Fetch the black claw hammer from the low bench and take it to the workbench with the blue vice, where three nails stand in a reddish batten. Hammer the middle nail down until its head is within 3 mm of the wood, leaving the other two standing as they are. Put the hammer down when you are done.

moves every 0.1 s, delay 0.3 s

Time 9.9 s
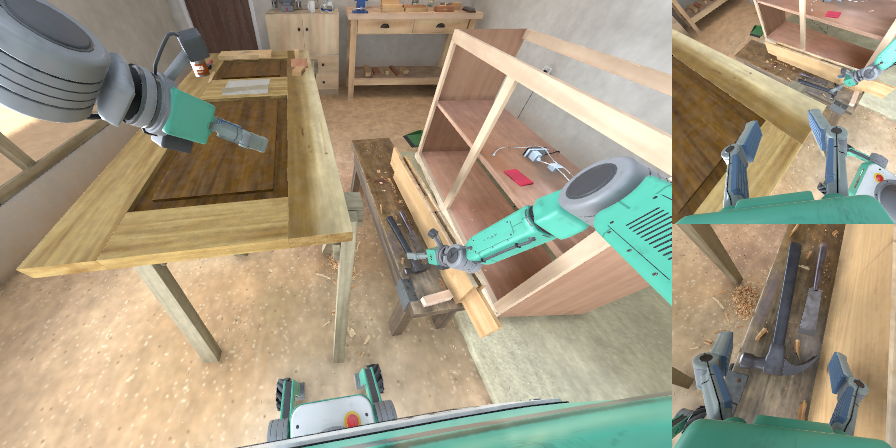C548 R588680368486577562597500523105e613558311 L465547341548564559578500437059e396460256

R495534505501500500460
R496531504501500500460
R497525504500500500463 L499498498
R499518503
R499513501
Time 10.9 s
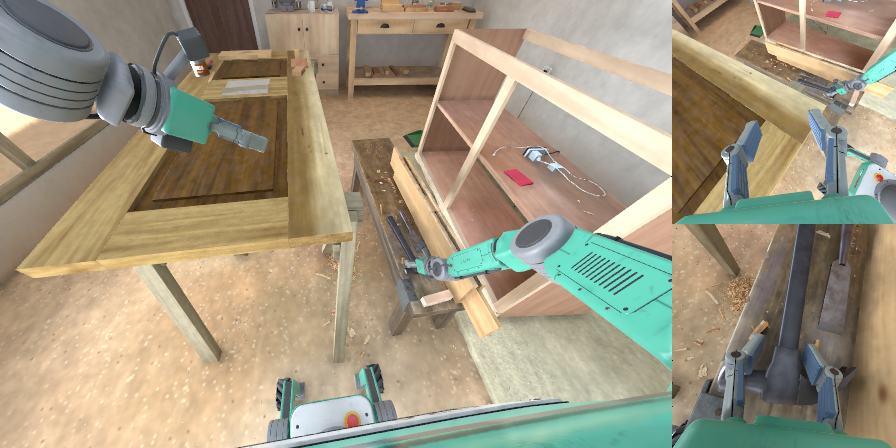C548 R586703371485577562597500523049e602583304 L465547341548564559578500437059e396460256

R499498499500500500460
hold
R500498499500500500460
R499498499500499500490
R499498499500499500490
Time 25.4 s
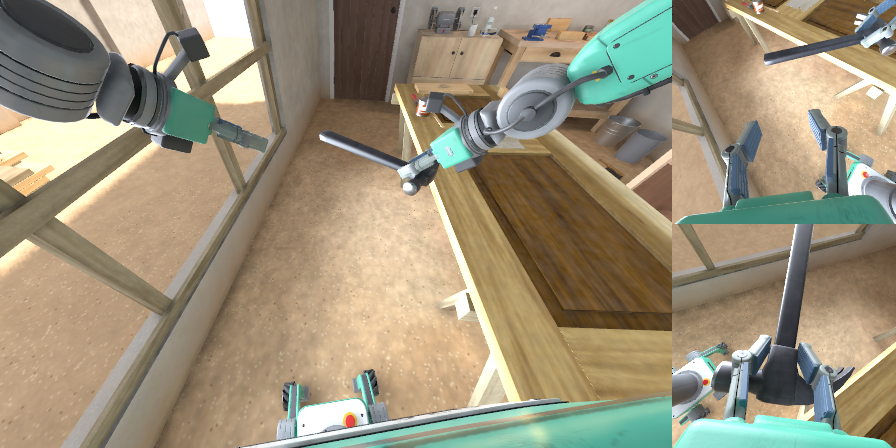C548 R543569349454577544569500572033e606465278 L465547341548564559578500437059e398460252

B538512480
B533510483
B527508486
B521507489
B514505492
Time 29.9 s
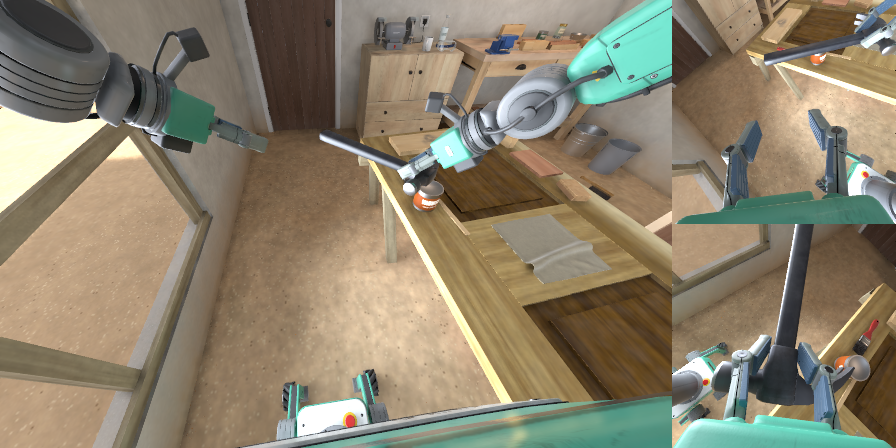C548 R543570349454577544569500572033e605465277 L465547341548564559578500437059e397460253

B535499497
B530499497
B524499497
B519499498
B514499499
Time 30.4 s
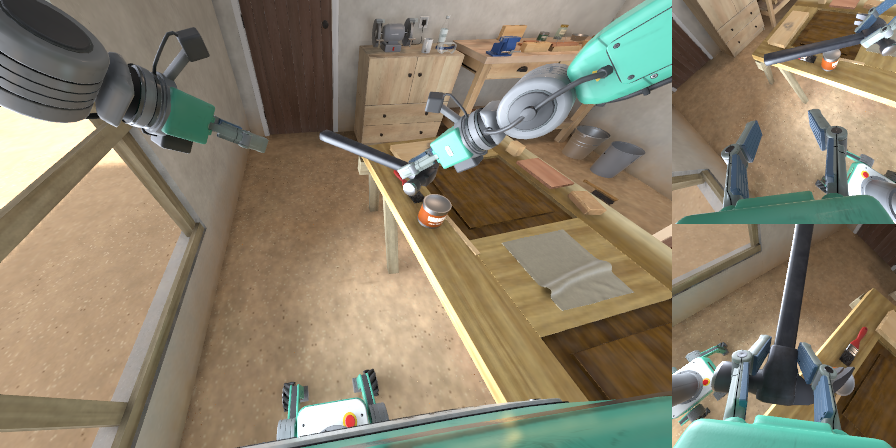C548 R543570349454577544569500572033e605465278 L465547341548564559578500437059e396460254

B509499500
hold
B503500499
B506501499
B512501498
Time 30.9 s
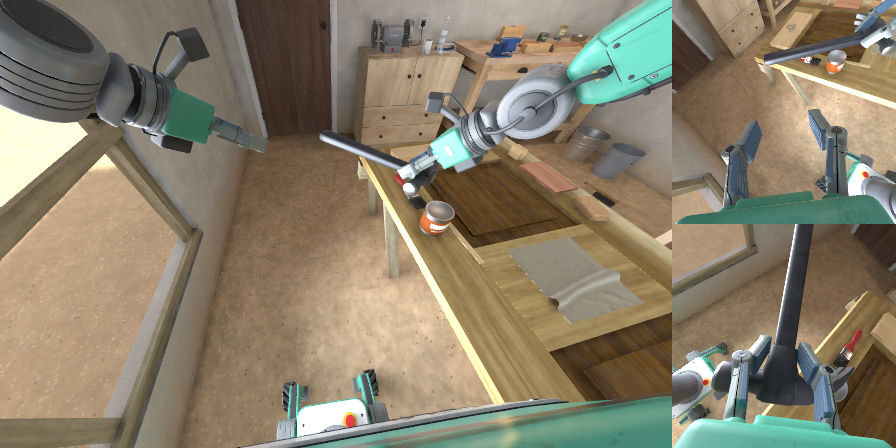C548 R543570349454577544569500572033e605465279 L465547341548564559578500437059e396460255

B517502498
B522502497
B527502497
B532502496
B536503496
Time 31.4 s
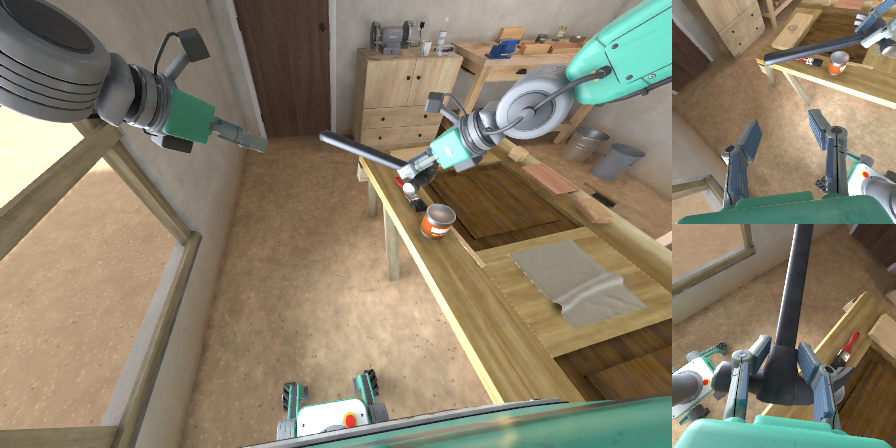C548 R543569349454577544569500572033e605465279 L465547341548564559578500437059e397460255

B540503495
B544503495
B549504494
B553505494
B556505493
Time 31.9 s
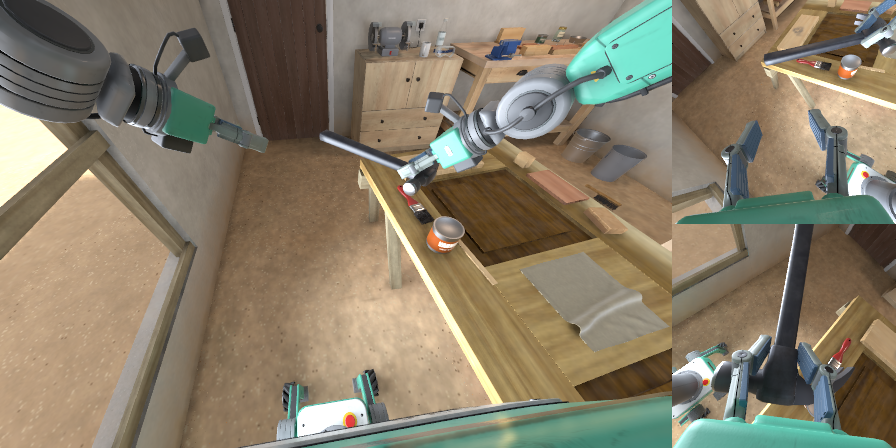C548 R543569349454577544569500572033e605465278 L465547341548564559578500437059e397460254

B560504493
B563504492
B566505492
B568505492
B571505491
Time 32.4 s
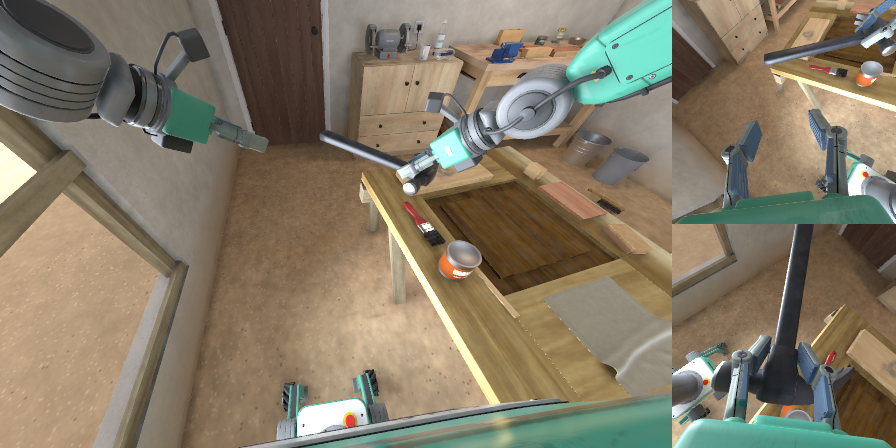C548 R543569349454577544569500572033e605465277 L465547341548564559578500437059e397460253

B573505491
B575506491
B576506491
B578506490
B579506490
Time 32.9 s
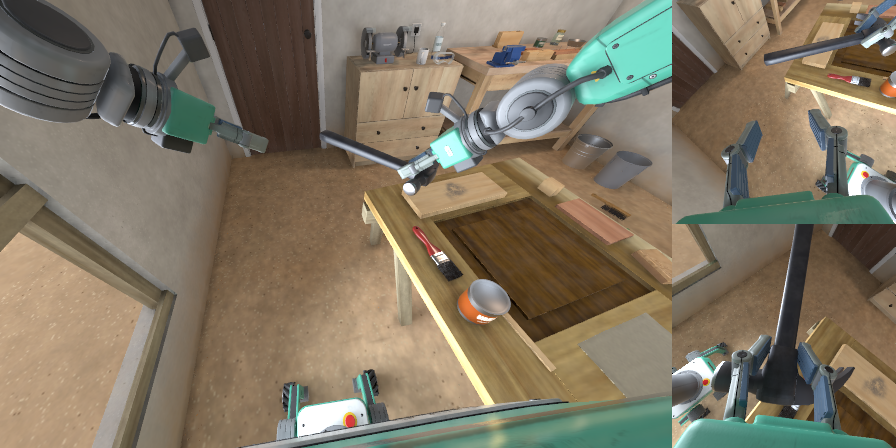C548 R543569349454577544569500572033e605465277 L465547341548564559578500437059e397460252

B580506490
B580506491
B580506491
B579506490
B578505490
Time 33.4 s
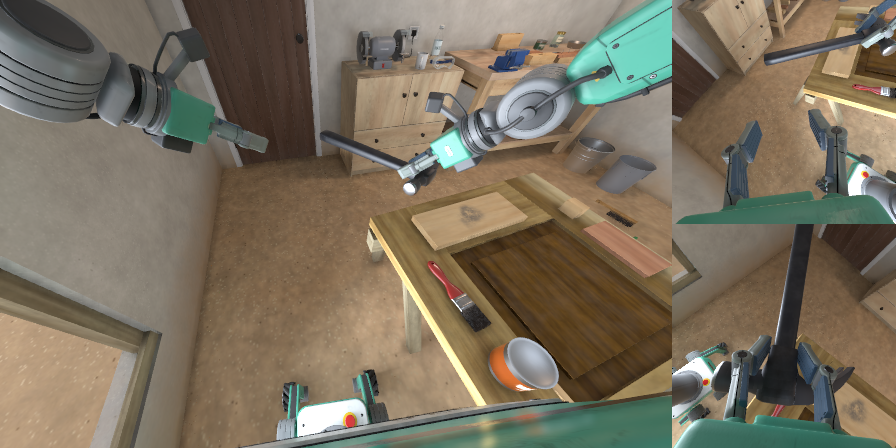C548 R543569349454577544569500572033e605465276 L465547341548564559578500437059e397460252

B578505490
B577506491
B575506491
B573506491
B571505491
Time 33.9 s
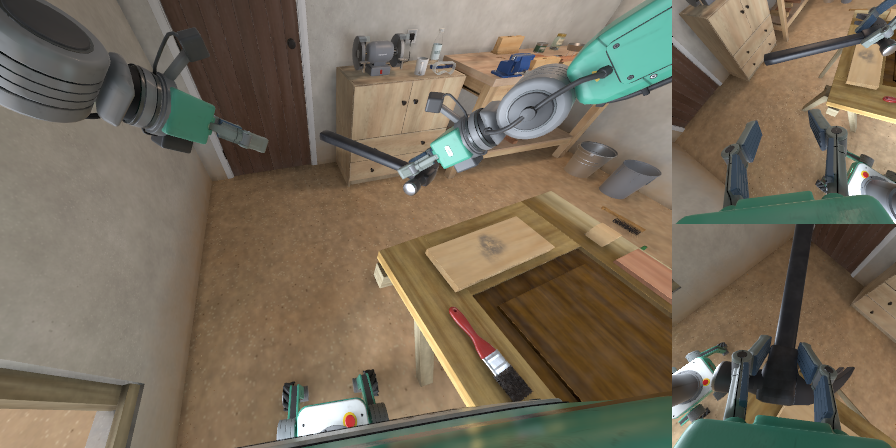C548 R543569349454577544569500572033e605465276 L465547341548564559578500437059e397460252

B569505492
B566505492
B563505492
B560505493
B557504493
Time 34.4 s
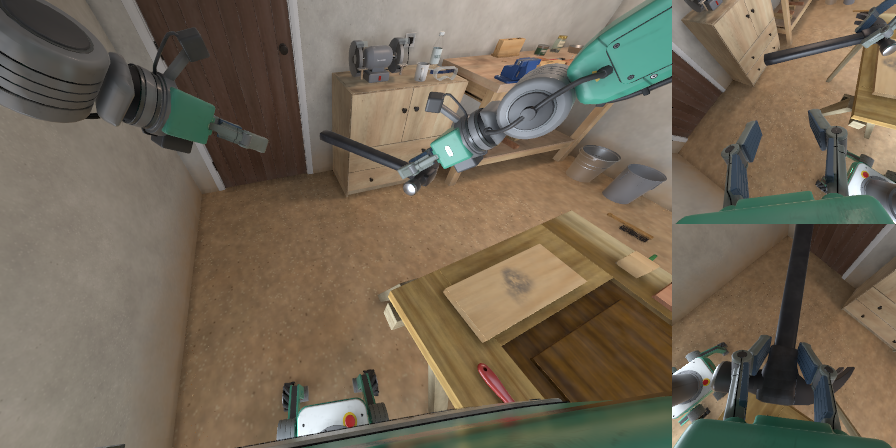C548 R543569349454577544569500572033e605465277 L465547341548564559578500437059e397460252

B553504493
B549504494
B545504495
B541503495
B536502495
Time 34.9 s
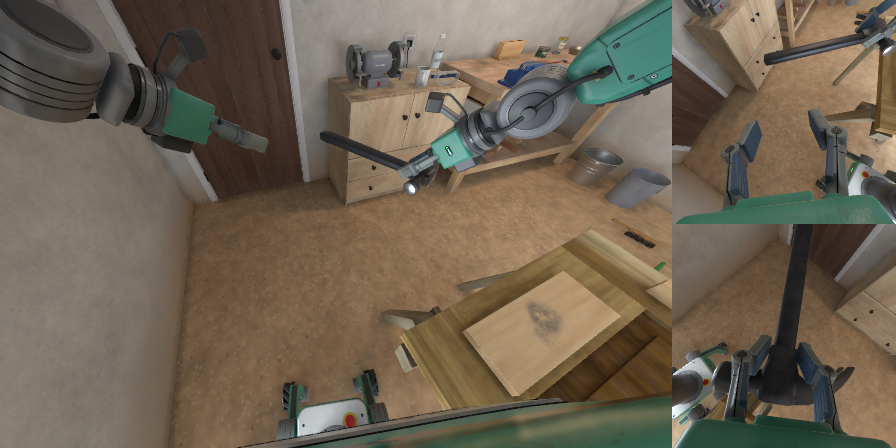C548 R543570349454577544569500572033e605465277 L465547341548564559578500437059e397460253

B532502496
B527502497
B522502498
B517502498
B513501498
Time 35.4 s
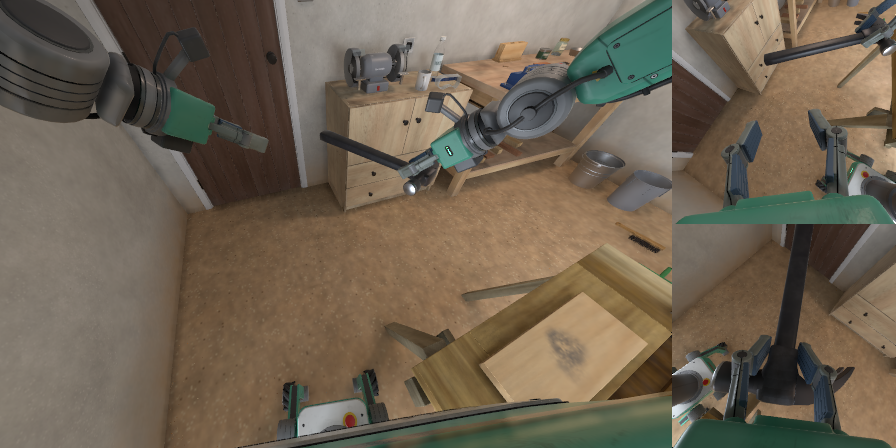C548 R543570349454577544569500572033e605465278 L465547341548564559578500437059e397460254

B508501499
hold
hold
hold
hold
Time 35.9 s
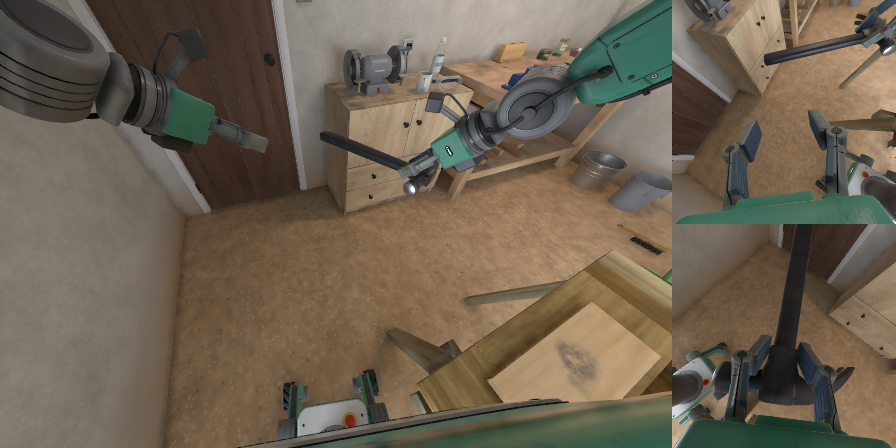C548 R543570349454577544569500572033e605465279 L465547341548564559578500437059e397460255

hold
hold
B502501499
B506504496
B513508491
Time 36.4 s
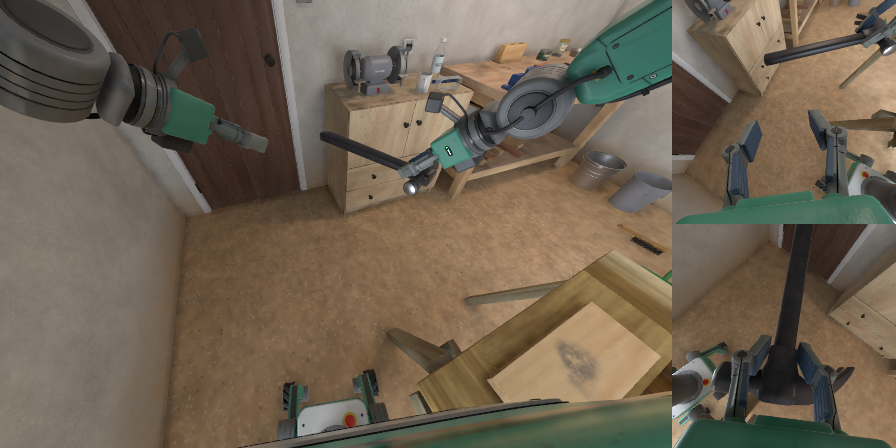C548 R543570349454577544569500572033e605465280 L465547341548564559578500437059e396460256

B520513486
B527517482
B533520478
B539523474
B545526470
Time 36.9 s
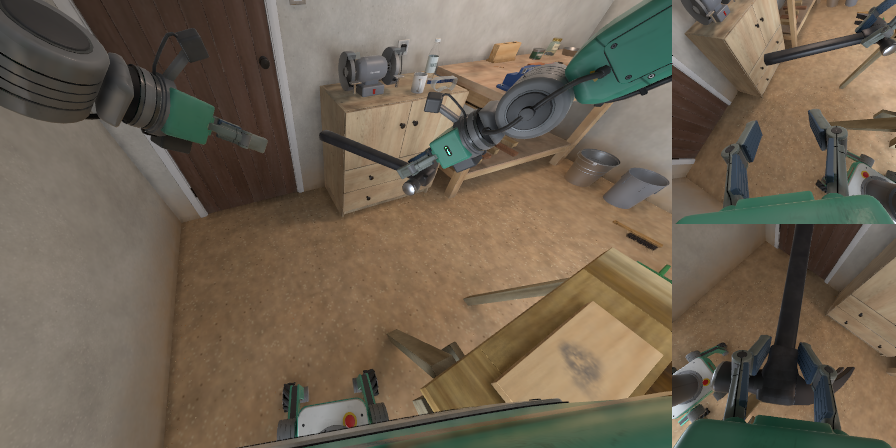C548 R542570350453576545569500572033e603465280 L464547341548564559578500437059e396460255

B549529467
B554531464
B558534461
B561535459
B563537458
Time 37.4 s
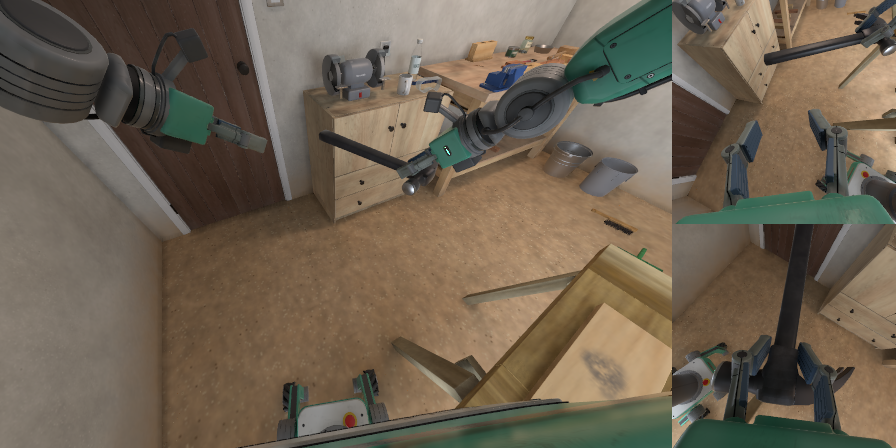C548 R542569349454577544569500572033e605465279 L464547341548564559578500437059e397460252

B565537457
B566538456
B566538456
B565538456
B564537456
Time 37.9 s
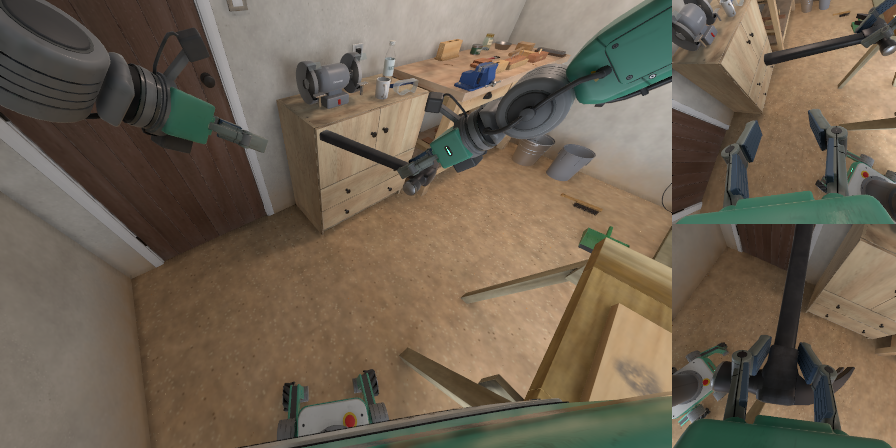C548 R543569349454577544569500572033e606465279 L465547341548564559578500437059e398460252

B562536458
B560535460
B556533463
B552530465
B547527469
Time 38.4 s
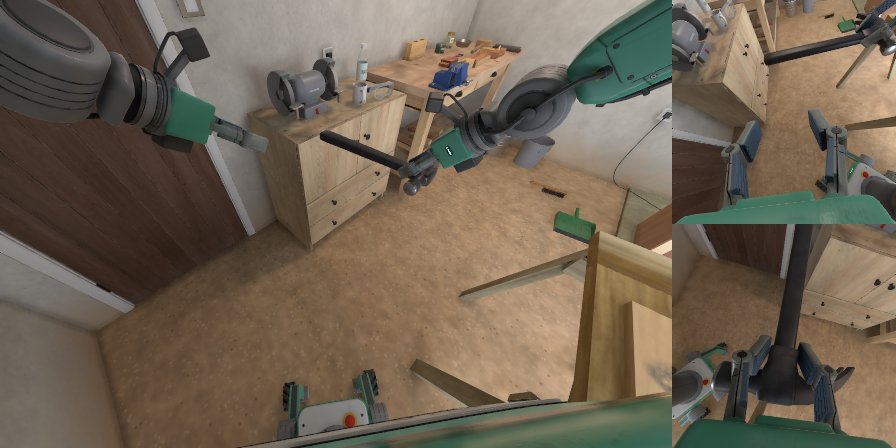C548 R543569349454577544569500572033e607465279 L465547341548564559578500437059e399460252

B542525472
B536522475
B529518479
B523514484
B517510489
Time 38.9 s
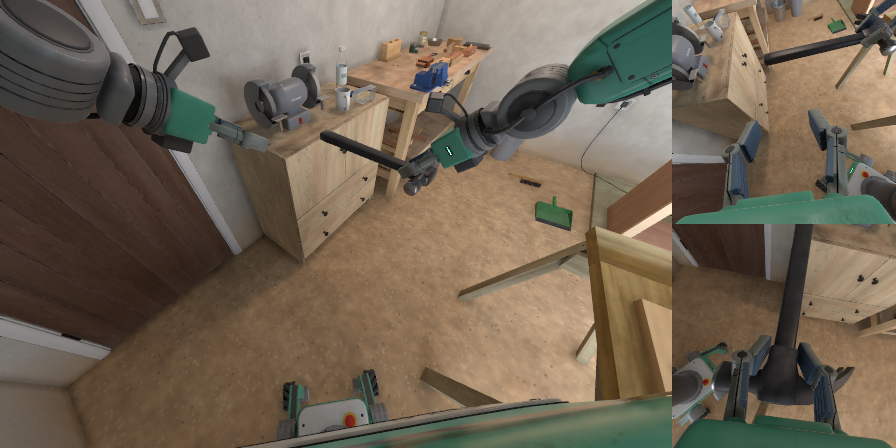C548 R543569349454577544569500572033e606465279 L465547341549564559578500437059e399460253

B510506493
B505503497
B505501497
B511500493
B518499487
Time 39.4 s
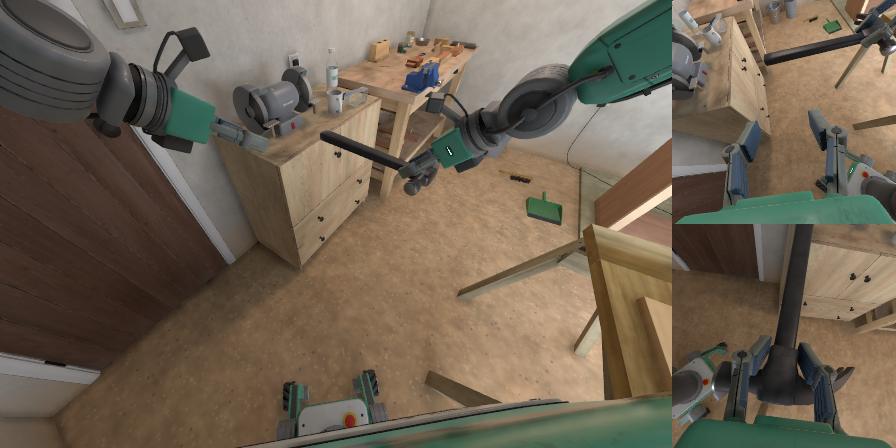C548 R543569349454577544569500572033e606465279 L465547341549564559578500437059e398460255

B526499483
B534499478
B541499474
B547499469
B553498466
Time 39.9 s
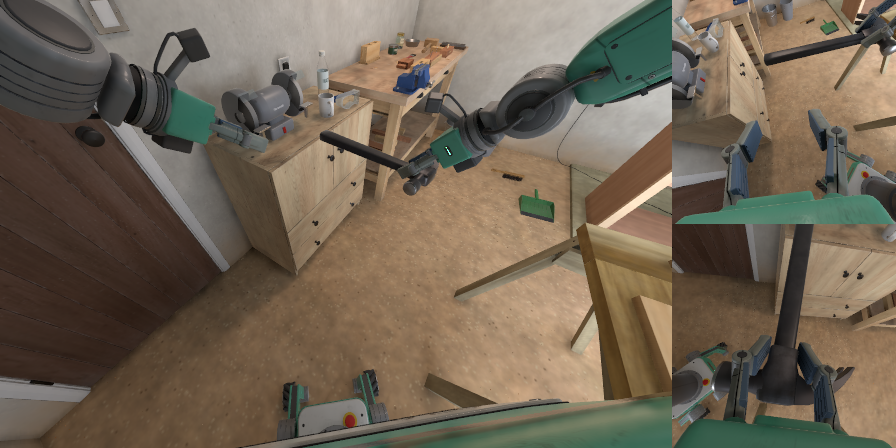C548 R543569350454577544569500572033e604465280 L465547342548564559578500437059e397460254

B558498462
B563497459
B567497456
B571496454
B573496452
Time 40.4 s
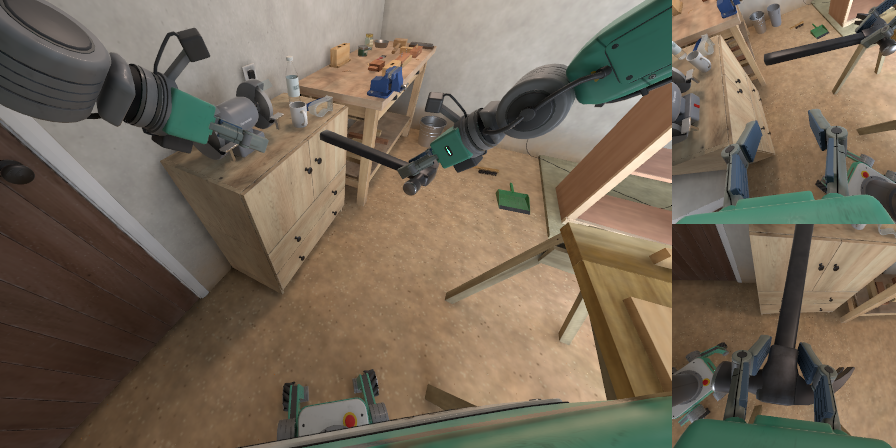C548 R543569349454577545569500572033e605465279 L465547341548564559578500437059e397460252

B575496451
B576496450
B576496450
B577496450
B576497451
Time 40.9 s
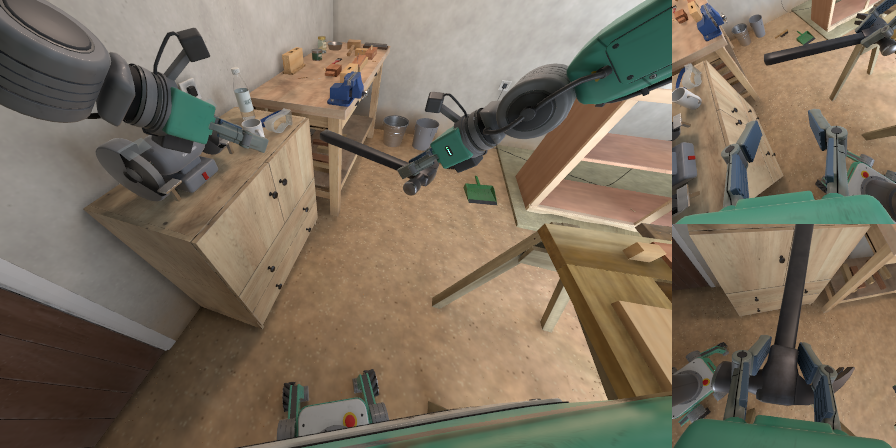C548 R543569349454577544569500572033e605465278 L465547341548564559578500437059e397460250

B574497452
B571496453
B568496455
B564497458
B560498461
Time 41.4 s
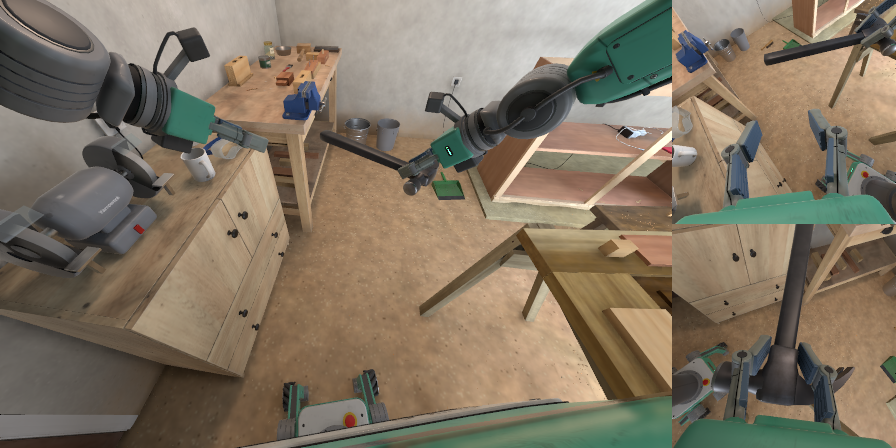C548 R543569349454577544569500572033e605465278 L465547341548564559578500437059e397460250

B554498464
B548498468
B542499472
B536499477
B529499481
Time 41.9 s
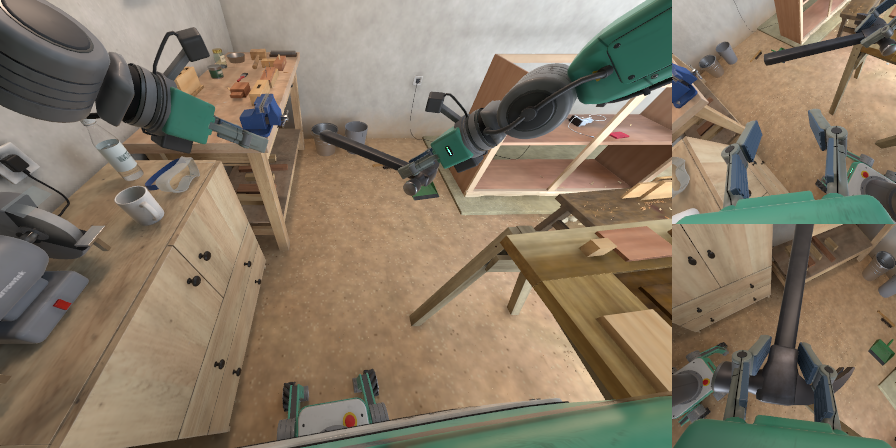C548 R543570349454577544569500572033e604465278 L465547341548564559578500437059e397460251

B522500486
B514500490
B507500495
B504499499
B507499501
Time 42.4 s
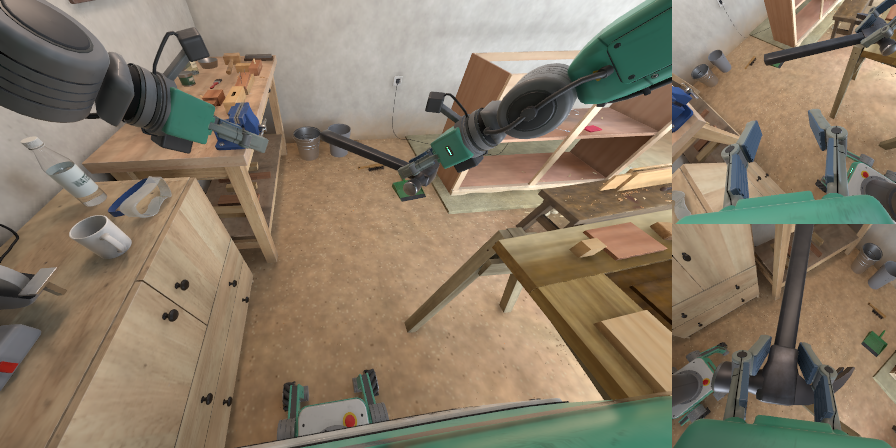C548 R543570349454577544569500572033e604465279 L465547341548565559578500437059e396460254

B513499501
B520499501
B526498500
B533497500
B538496501
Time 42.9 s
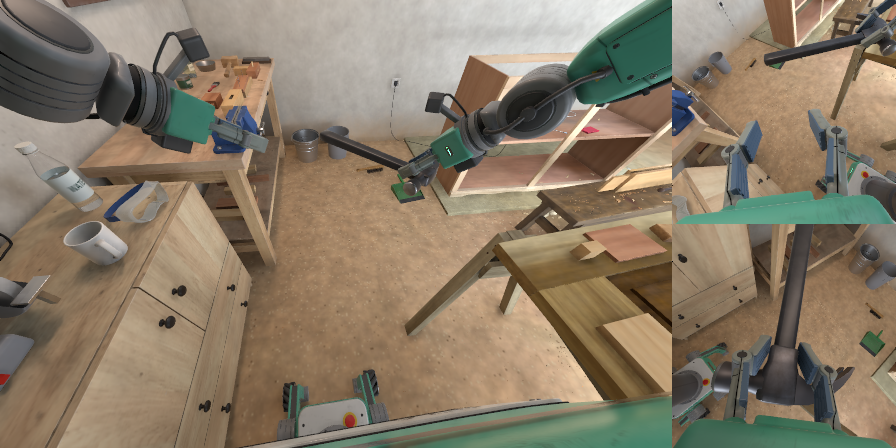C548 R543569349454577545569500572033e604465280 L465547341548564560578500437059e396460256

B544496502
B549495501
B554495501
B559495501
B563495502
